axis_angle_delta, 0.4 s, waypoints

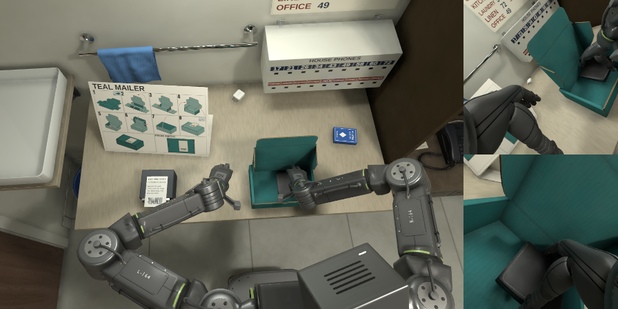R 486 -60 846, 0 -1 -100, 100 -2 0, 81, tips 12 -12 103, 18 91 104, 3 89 105, -10 89 102, -24 84 88. L 449 183 1000, 0 0 -100, -94 35 0, 81, tips 13 11 103, 18 -88 105, 3 -89 106, -10 -90 102, -24 -88 86. Base. Camera 110 182 2052, 39 -2 -92, -7 -100 -1

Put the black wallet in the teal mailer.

right position: 0.0 0.0 -2.9; rotation: 0.51 -0.85 0.15 0.2; gripper: 7.4; thumb: -0.1 1.9 0.4; index: -0.1 -0.9 0.3; middle: 0.0 -0.5 0.1; ring: 0.1 -0.5 0.1; little: 0.0 0.0 0.0
left position: 0.0 0.0 0.0; thumb: 0.0 0.0 0.0; index: 0.0 -0.2 0.0; little: 0.0 0.0 0.0
